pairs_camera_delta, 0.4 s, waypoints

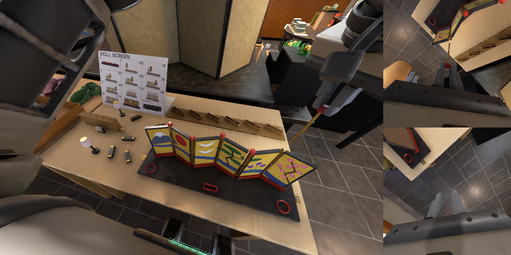R 510 59 273, 0 67 74, 65 -56 51, 24. L 258 -42 243, 32 54 78, -36 -69 63, 13. Base. Head 16 48. Camera 505, 0 -67 -74

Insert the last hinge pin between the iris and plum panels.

R: position x=+0 y=+0 z=+0 grip=+1 | L: position x=+0 y=+55 z=+63 rotation rx=+0.5 ry=-0.4 rz=+0.5 grip=-13
